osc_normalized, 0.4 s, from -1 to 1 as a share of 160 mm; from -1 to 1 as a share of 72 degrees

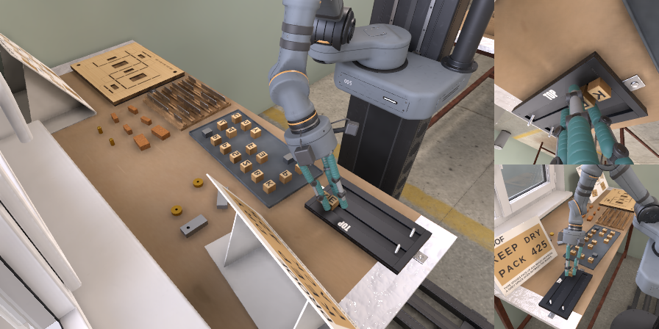R 444 168 842, -9 47 -88, -4 -88 -47, 31. Base. Camera 948 442 1474, -48 -55 -69, -74 68 -3

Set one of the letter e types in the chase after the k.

[-0.022, -0.027, -0.034, 0.001, -0.071, -0.001, 0.60, 0.000, 0.000, 0.000]
